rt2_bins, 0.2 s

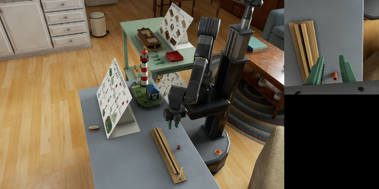R 401 307 827, 0 -1 -100, -100 2 0, 29. Base. Camera 814 1058 1739, -24 -74 -63, -95 31 -1

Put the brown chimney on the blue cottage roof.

0 129 165 120 128 128 128 187 128 128 128
